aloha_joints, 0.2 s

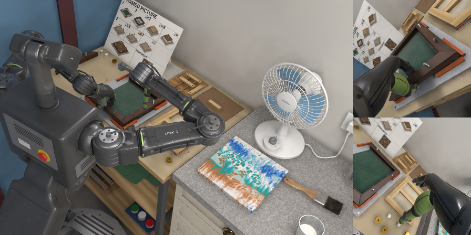R joints 92 47 -74 132 66 -98 80, 412 -138 200, 0 0 -100, 100 0 0, 96, tips 15 -12 123, 21 106 124, 4 106 125, -13 107 122, -28 104 102. L joints 86 36 -104 134 37 -88 87, 394 95 46, 7 16 -99, -97 23 -3, 21, tips 15 -28 124, 24 -65 126, 6 -64 125, -10 -43 56, -22 -42 51. Torso joints 377. Base. Camera -531 -720 1191, 64 32 -70, 52 -85 8
[1.501, 0.632, -1.818, 2.334, 0.638, -1.531, 1.518, 0.22, 0.015, -0.028, 0.124, 0.024, -0.065, 0.126, 0.006, -0.064, 0.125, -0.010, -0.043, 0.056, -0.022, -0.042, 0.051, 1.610, 0.813, -1.286, 2.305, 1.152, -1.710, 1.404, 1.00, 0.015, -0.012, 0.123, 0.021, 0.106, 0.124, 0.004, 0.106, 0.125, -0.013, 0.107, 0.122, -0.028, 0.104, 0.102, 0.377, 0.000, 0.000, 0.000]

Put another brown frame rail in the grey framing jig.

[1.489, 0.631, -1.826, 2.329, 0.621, -1.527, 1.520, 0.07, 0.018, -0.047, 0.118, 0.022, -0.053, 0.122, 0.006, -0.054, 0.121, -0.010, -0.044, 0.056, -0.021, -0.041, 0.051, 1.610, 0.813, -1.286, 2.305, 1.152, -1.710, 1.404, 1.00, 0.015, -0.012, 0.123, 0.021, 0.106, 0.124, 0.004, 0.106, 0.125, -0.013, 0.107, 0.122, -0.028, 0.104, 0.102, 0.377, 0.000, 0.000, 0.000]
